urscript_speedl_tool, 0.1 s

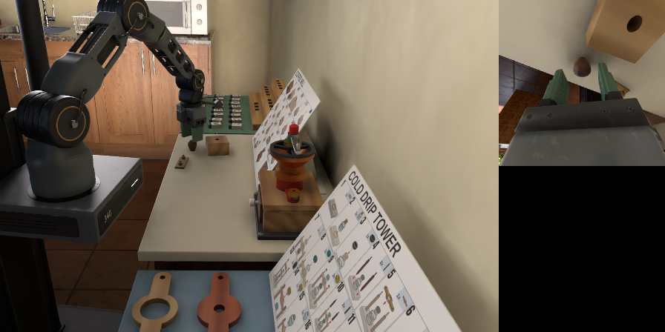R -177 492 1336, 1 100 0, 68 0 -74, 50. Base. Camera 547, 1 41 91, 100 -3 0

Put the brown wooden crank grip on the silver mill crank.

speedl(in_tool([-0.004, 0.004, 0.076, 0.00, 0.00, 0.00]), a=5)
rq_move(120)
set_base([0.000, 0.000, 0.00])
